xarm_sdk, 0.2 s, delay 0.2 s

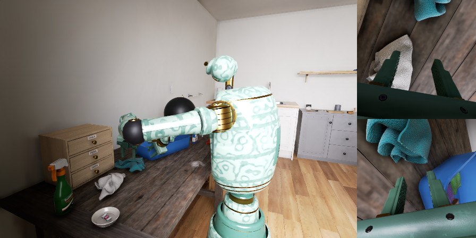R 549 4 94, 71 -17 -69, 63 -28 72, 34. L 573 188 136, 21 -16 -96, -95 -26 -16, 52. Base. Camera -97 981 539, 42 -89 -19, -91 -42 0
right.set_servo_cartesian([549.2, 3.7, 93.6, 133.7, -5.3, 71.5])
right.set_gripper_position(261)
left.set_servo_cartesian([572.9, 188.2, 135.9, -170.4, -12.1, -77.1])
left.set_gripper_position(398)
base.move(0.0, 0.0, 0.0)

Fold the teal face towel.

right.set_servo_cartesian([565.5, 9.5, 71.1, 124.9, 0.7, 75.8])
left.set_servo_cartesian([573.0, 188.3, 135.8, -170.4, -12.1, -77.0])
